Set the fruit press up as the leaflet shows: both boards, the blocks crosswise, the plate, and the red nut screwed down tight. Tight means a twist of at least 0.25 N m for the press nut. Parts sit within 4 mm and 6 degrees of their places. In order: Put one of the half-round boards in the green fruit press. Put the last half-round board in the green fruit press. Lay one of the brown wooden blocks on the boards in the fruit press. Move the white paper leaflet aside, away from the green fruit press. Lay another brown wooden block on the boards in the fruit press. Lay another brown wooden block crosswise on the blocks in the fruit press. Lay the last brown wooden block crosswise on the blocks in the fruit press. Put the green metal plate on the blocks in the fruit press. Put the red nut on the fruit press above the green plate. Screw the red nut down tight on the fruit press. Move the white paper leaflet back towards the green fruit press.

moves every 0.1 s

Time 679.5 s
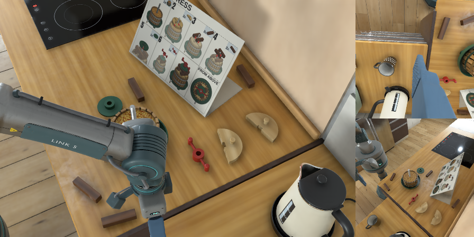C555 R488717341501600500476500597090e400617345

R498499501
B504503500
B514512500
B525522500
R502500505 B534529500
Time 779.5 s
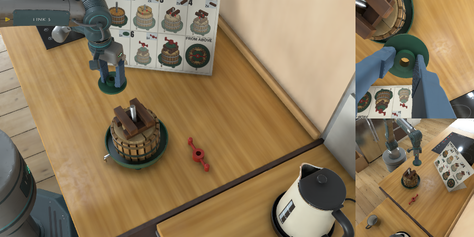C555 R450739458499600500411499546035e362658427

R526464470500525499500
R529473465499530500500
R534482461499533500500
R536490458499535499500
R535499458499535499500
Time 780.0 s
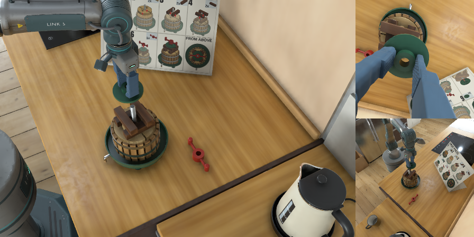C555 R467726439499600501450499587035e374662424

R532505461499533499500
R527507469499527499500
R519506477499520499500
R509503488499510499500
hold
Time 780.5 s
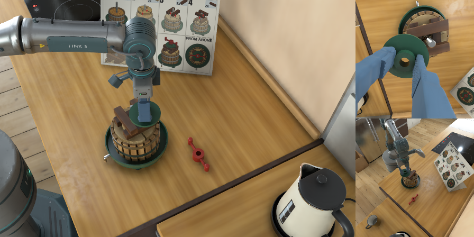C555 R480730424499600501492499600035e385667419

hold
hold
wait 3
R498498501
hold
hold
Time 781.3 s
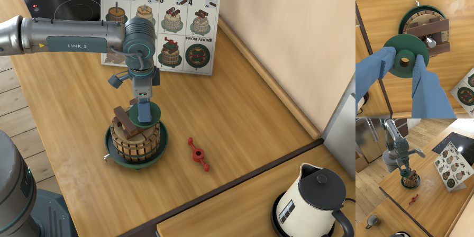C555 R480730424500600500492500600035e385667420

R499497501
hold
R494499505
R487501512
R481501518499501500500
R479500520
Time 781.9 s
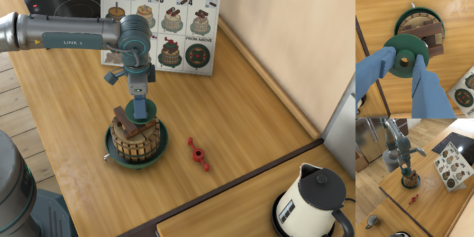C555 R476731428500600500493500600035e381665421

R482501519
R487502513
R492504508
R496505503
R498505500
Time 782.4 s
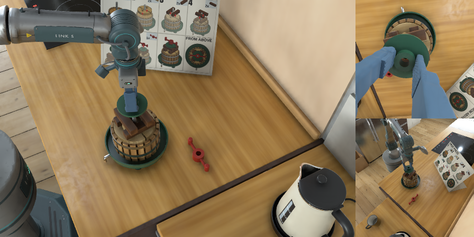C555 R470734435500600500493500600035e376663423

R499505499
R499504500
hold
hold
hold
hold
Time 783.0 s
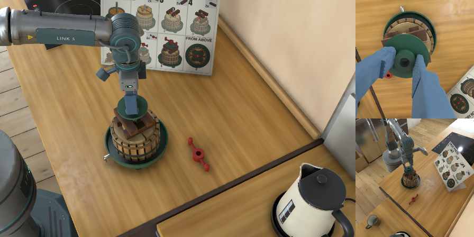C555 R470736435499600500493500600035e377663423

hold
R498497499
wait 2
R499498500
hold
R499499500
R499504500
